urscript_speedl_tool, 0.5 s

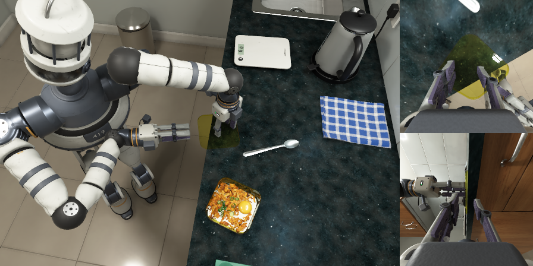R -48 852 506, 100 1 10, -1 100 0, 32. L 85 831 520, 0 100 0, -71 0 -70, 49. Camera 1766, 0 86 51, 100 0 0

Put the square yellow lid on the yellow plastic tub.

speedl(in_tool([-0.003, 0.000, 0.068, 0.00, 0.00, 0.00]), a=5) # right
rq_move(186) # right
speedl(in_tool([0.000, 0.000, 0.000, 0.00, 0.00, 0.00]), a=5) # left
rq_move(150) # left
